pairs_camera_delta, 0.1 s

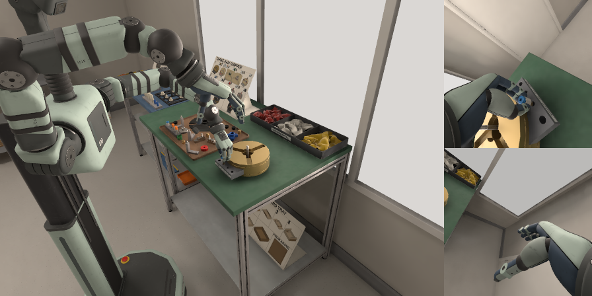R -6 -71 671, 7 84 54, 100 -9 1, 81, tips 13 -10 103, 18 89 104, 3 89 105, -11 90 102. L 9 46 1187, 9 84 53, -53 -41 74, 8, tips 12 -25 104, 20 -46 106, 5 -44 104, -9 -36 47. Base. Camera 762, -7 -84 -54

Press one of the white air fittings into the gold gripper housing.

R: position x=+0 y=+0 z=+0 | L: position x=+0 y=+5 z=+3 grip=-8 thumb thumb_x=+2 thumb_y=-10 thumb_z=-3 index index_x=-2 index_y=+10 index_z=-4 middle middle_x=+0 middle_y=+1 middle_z=-1 ring ring_x=+0 ring_y=+0 ring_z=+0 | base forward=+0 left=+0 turn_left=+0.0
